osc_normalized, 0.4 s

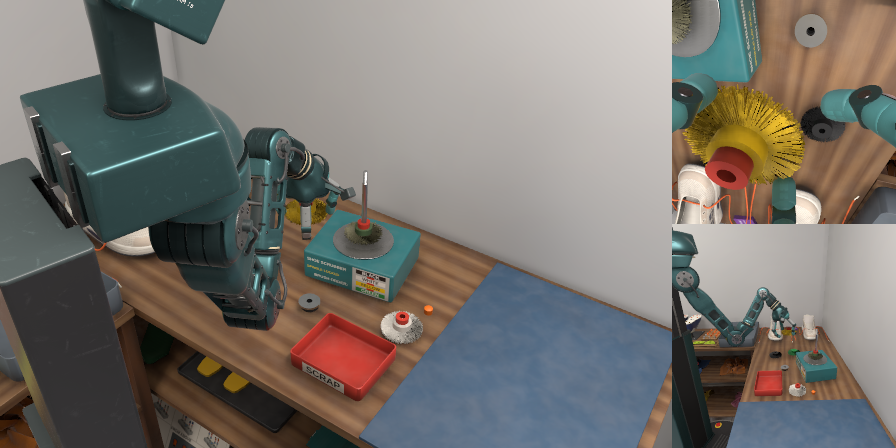R 424 278 1025, 12 18 -98, -99 9 -11, 81, tips 0 -55 152, 31 18 151, -48 28 152. Base. Camera -193 -639 1839, 48 64 -60, 80 -60 0

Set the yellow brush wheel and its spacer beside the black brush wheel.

[-0.367, -0.018, -0.458, 0.005, -0.007, 0.157, 0.10, 0.000, 0.000, 0.000, 0.000, 0.000, 0.000, 0.000, 0.000, 0.000, 0.000, 0.000, 0.000]
